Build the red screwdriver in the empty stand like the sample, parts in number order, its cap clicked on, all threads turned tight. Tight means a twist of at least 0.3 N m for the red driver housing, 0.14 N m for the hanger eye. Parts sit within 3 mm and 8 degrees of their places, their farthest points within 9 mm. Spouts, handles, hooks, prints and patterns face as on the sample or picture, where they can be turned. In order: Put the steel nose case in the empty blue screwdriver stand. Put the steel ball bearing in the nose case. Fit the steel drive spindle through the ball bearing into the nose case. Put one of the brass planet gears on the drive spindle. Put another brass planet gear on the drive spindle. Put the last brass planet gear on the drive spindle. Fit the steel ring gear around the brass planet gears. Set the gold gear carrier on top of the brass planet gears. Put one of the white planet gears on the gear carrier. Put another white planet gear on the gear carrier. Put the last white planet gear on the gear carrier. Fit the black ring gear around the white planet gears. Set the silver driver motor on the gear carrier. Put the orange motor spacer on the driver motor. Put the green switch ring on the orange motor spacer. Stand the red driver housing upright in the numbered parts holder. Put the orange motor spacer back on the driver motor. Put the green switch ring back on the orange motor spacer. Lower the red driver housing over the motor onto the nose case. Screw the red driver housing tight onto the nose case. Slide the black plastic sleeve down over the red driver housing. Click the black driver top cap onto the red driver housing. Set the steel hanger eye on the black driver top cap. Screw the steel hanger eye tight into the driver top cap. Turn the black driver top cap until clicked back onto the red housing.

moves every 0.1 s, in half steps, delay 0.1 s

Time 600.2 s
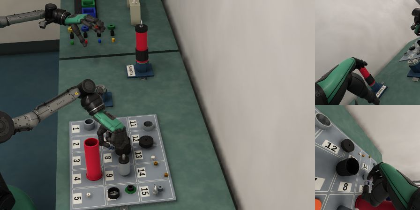C535 R459781590491593463597500477008t518530608i518561609m506544566r490541559l479540554e379731551 L428759745564571469436571530096t515512623i521394624m504394625r488393622l472396602e319728720

R481482587508464502500
R481490587508464502500
R481492587506464500500
R481494587506464500500
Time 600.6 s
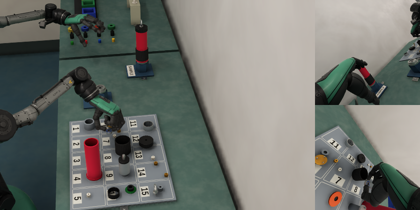C535 R456776607499594466600502502008t518530608i518561609m506544566r490541559l479540554e380732554 L428759745564571469436571530096t515512623i521394624m504394625r488393622l472396602e319728720

R481494587506464500500
R483494587504464500500e513502522
R483496585504464500500e515500523
R483496585504464498500
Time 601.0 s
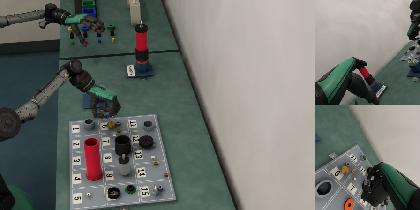C535 R453775625508595470596501527008t518530608i518561609m506544566r490541559l479540554e382734559 L428759745564571469436571530096t515512623i521394624m504394625r488393622l472396602e319728720

R481494587502464498500
R481494585500464498500
R481494587500464498500
R481494585500464498500
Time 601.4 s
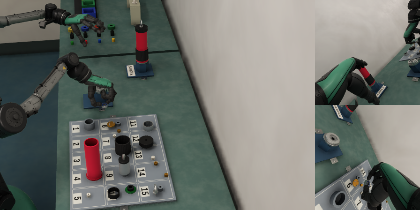C535 R450774643516595473586500551008t518530608i518561609m506544566r490541559l479540554e385734566 L428759745564571469436571530096t515512623i521394624m504394625r488393622l472396602e319728720

R481494585500464498500
R483494585500464496500
R483496585498464496500
R483498585498464496500
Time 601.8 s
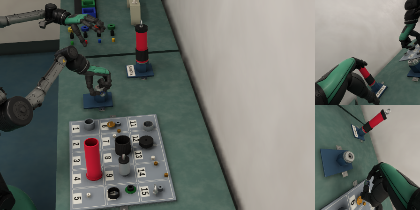C535 R446773661524594478571499571008t518530608i518561609m506544566r490541559l479540554e388734574 L428759745564571469436571530096t515512623i521394624m504394625r488393622l472396602e319728720

R483502585498464496500
R483514583496466494500
R485524575496468494500
R488534550498478496500
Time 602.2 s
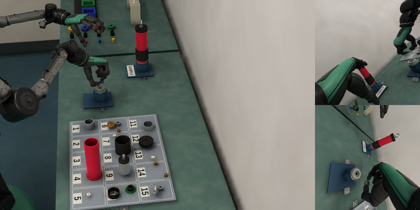C535 R443774679532593482551499586008t518530608i518561609m506544566r490541559l479540554e390733585 L428759745564571469436571530096t515512623i521394624m504394625r488393622l472396602e319728720

R493536524500490498500
R498526506500496500500
hold
R500500498
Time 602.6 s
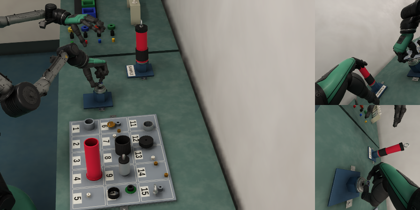C535 R442780686536592484541500591008t518530608i518561609m506544566r490541559l479540554e390733590 L428759745564571469436571530096t515512623i521394624m504394625r488393622l472396602e319728720

hold
hold
R500498500
Rt499502498i501494497
hold
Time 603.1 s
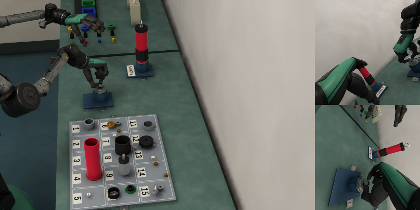C535 R442780686536592484541500591008t518530608i518561609m506544566r490541559l479540554e390733590 L428759745564570469436571530096t515512623i521394624m504394625r488393622l472396602e319728720

R500498500
hold
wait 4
R498502498
R496502496
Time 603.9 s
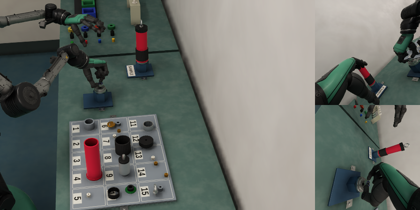C535 R442780686536592484541500591008t517530607i518561609m506544566r490541559l479540554e390733590 L428759745564570469436571530096t515512623i521394624m504394625r488393622l472396602e319728720

hold
hold
R500500500
hold
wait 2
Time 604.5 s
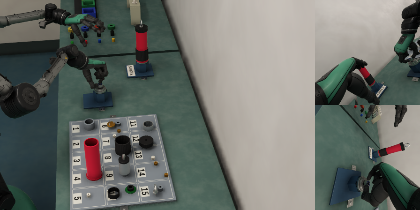C535 R441780685536592484541500591008t517530607i518561609m506544566r490541559l479540554e390733589 L428759745564571469436571530096t515512623i521394624m504394625r488393622l472396602e319728720

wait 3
R500500500
R500504500
R500506500
R498508500e504498500
R500506500
hold
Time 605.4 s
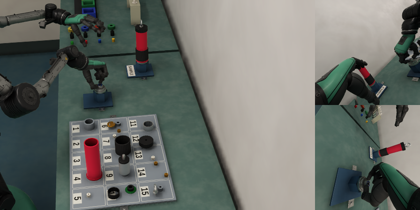C535 R441782686536592484541500591008t517530607i518561609m506544566r490541559l479540554e390733590 L428759745564570469436571530096t515512623i521394624m504394625r488393622l472396602e319728720

R500502498
hold
hold
hold
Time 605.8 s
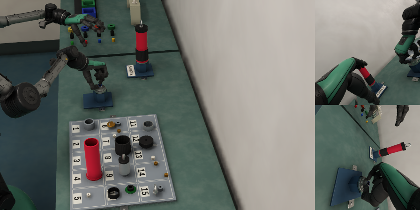C535 R441782686536592484541500591008t517529607i518561609m506544566r490541559l479540554e390733589 L428759745564570469436571530096t515512623i521394624m504394625r488393622l472396602e319728720

hold
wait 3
R500502500
hold
hold
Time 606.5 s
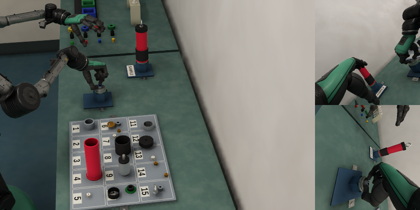C535 R441782685536592484541500591008t517529607i518561609m506544566r490541559l479540554e390733589 L428759745564570469436571530096t515512623i521394624m504394625r488393622l472396602e319728720

R500504500t499505497i502491496
R500508500t499509495i502488494m500500499r499501499
R498512500t499510494i502487493m500500498l500501499
R500516498t500510494m500500498r500501498l500501498
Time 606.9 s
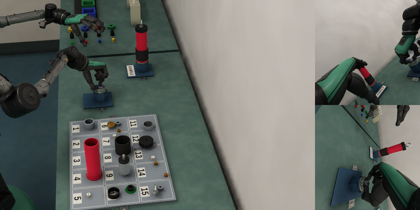C535 R441782686536592484541500591008t517529608i518561608m506544566r490541559l479540553e390733590 L428759745564570469436571530096t515512623i521394624m504394625r488393622l472396602e319728720

R500516498t501511494m500501498r500501498
hold
Rt501512494i503486493m500500499
Rr500501499
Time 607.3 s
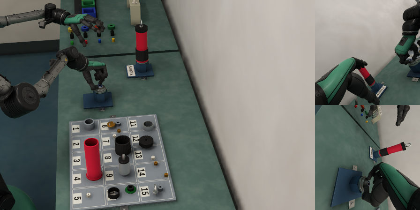C535 R441782686536592485541499591009t516529607i518561608m506545564r490542557l478541552e390733590 L427759745564570469436571530096t515512623i521394624m504394625r488393622l472396602e319728720

hold
Rt501512493
R498514498t501509495i500490495
R498508498t500503499i500497499
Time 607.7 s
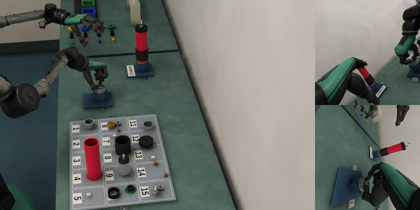C535 R442782686536592485541499591008t516529607i520561608m506545563r490543556l478541551e390733590 L428759745564570469436571530096t515512623i521394624m504394625r488393622l472396602e319728720

R500500498t500499500i501500500
R500492500t501498500i501501500
R500486500t500497500i500502500
R500486500502500506500i499504500m500499502r500499502l500499502
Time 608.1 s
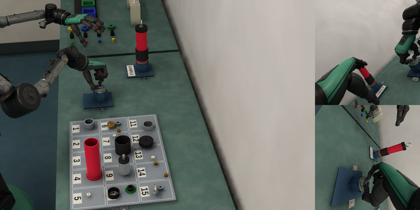C535 R441782686536592484541500591010t516528607i520562608m506545563r490543556l478541551e390733589 L428759745564571469436571530096t515512623i521394624m504394625r488393622l472396602e319728720

R500492500506500512500t501500499i499503500m500499506r500498504
R502496500509500520500t501501499i498502500m500499507r500497505l500498505
R502498500511500524500m500500506r500499506l500499504
R502496500511502526500t501501500m500500505
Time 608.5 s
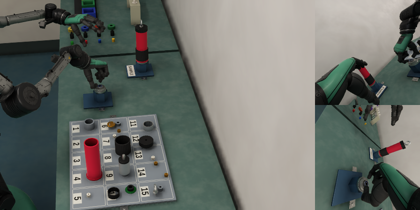C535 R441780686526596488541500591012t517528607i518565608m506543570r490540561l478539555e391732589 L428759745564570469436571530096t515512623i521394624m504394625r488393622l472396602e319728720

R502498498511502526500r500501503l501500502
R502498498511500526500m500500502r500500502
R502498498511500526500m500500501l501500502
R502498500511500520500r500499501
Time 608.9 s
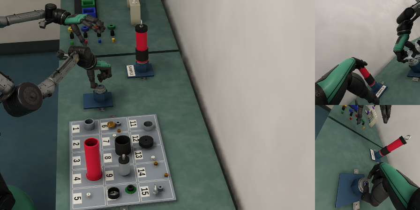C535 R441780686508600496541500591011t517528607i517565608m506543573r490541565l479539558e393731588 L428759745564570469436571530096t515512623i521394624m504394625r488393622l472396602e319728720

R500498500507500514500
Rr500500501
hold
R500500500
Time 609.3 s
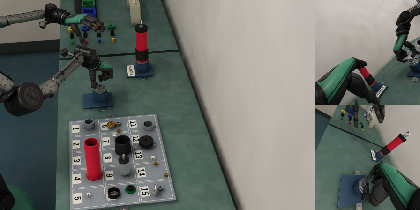C535 R441780686500600500541500591011t517528607i517565608m506543574r490540566l479539559e393731588 L428759745564570469436571530096t515512623i521394624m504394625r488393622l472396602e319728720

hold
Rt500503500i500497500
Rt500505499i500495500
Ri501495500
Rt500503500i501495500
Ri501495500
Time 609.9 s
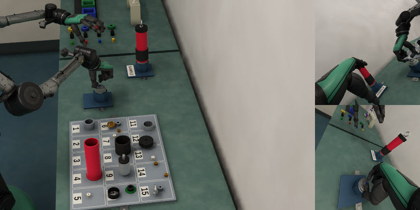C535 R441780686500600500541500591004t517533606i518561608m506543574r490540566l479539559e393731588 L428759745564570469436571530096t515512623i521394624m504394625r488393622l472396602e319728720

Rt500502500i500495500
Rt500502500i500495500
Rt500503500i500495500
Rt500503500i501495500
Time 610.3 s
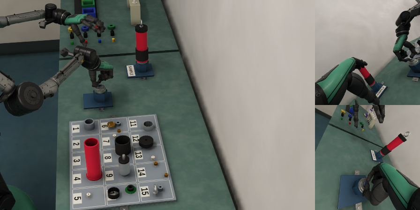C535 R441780686500600500541500591000t517535606i519555608m506543574r490540566l479539559e393731588 L428759745564570469436571530096t515512623i521394624m504394625r488393622l472396602e319728720

Rt500503500
Rt500503500
Rt500504500
Rt500505499
Rt500503498i500497498r500500499
Rm500500498r500500497l500500498
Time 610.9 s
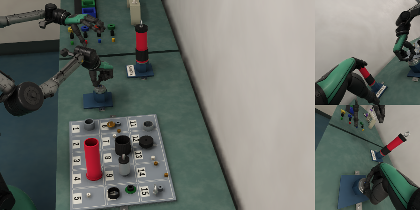C535 R441780686500600500541500591000t517540607i519552609m506543574r490540566l479539559e393731588 L428759745564571469436571530096t515512623i521394624m504394625r488393622l472396602e319728720

Rm500500497
Rt501502499m500500497r500500497l500500497
Rm500500497r500500498
Rr500501498l500501498
Rm500500498
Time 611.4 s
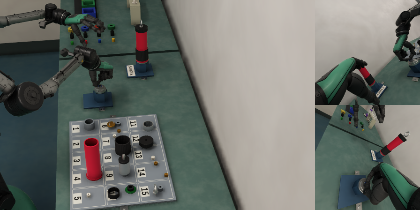C535 R441780686500600500541500591000t517540606i519551608m506543569r490541562l479540556e393731588 L428759745564571469436571530096t515512623i521394624m504394625r488393622l472396602e319728720

Rt500502499i500498499
Rt500501499
R500500500
R500506498502500500500i501498498
R500512498
R500516498
R500514500i500499499r499500499
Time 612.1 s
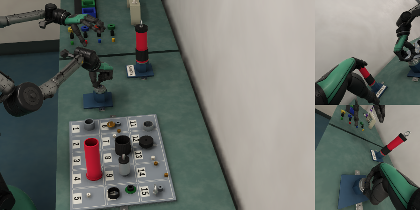C535 R441781686500600500541500591000t517539606i520551607m506543568r490541561l478540555e393731588 L428759745564570469436571530096t515512623i521394624m504394625r488393622l472396602e319728720

R500516500
R498520498t502510495i502491495
Rt503518489i503485489m500501499l501500499
Rt504522486i504481486m500500497r500501498l500500498
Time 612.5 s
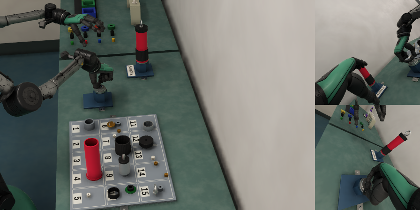C535 R441782686501600501541498591000t517540605i520550606m506543568r490541561l478540555e393731588 L427759745564570469436571530096t515512623i521394624m504394625r488393622l472396602e319728720

Rm500500497r500501497l500501498
Rm500500497l500501498
R500514496t504520487i504482487r500500498
R500496496t502511494i502492494m500500502r500499501l501499501
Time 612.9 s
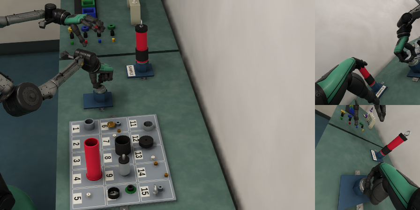C535 R441782686501600502541498591000t517540605i520550606m507544565r490542558l478541553e393731588 L427759745564570469436571530096t515512623i521394624m504394625r488393622l472396602e319728720

R500476488498502502500t500494501i498510500m500500505l501498505
R501454460500508500500t499481501i497522501m500500509r500499507l500499503
R499446428500514500500t499480502i497521502l500499502
R496458402500520500500t499486502i498513501l500500502
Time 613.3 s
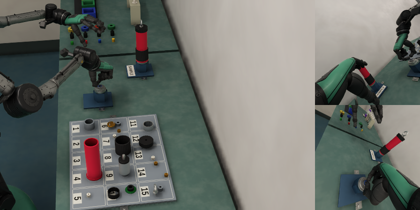C535 R441778683500600501543499590003t517534606i518560606m507544570r490541561l478540556e393731584 L428759745564571469436571530096t515512623i521394624m504394625r488393622l472396602e319728720

R498472390500522502500t500495500r500500502
R500486386498522502500r500500502
R500490386498522500500l501500502
R500492386498524500500
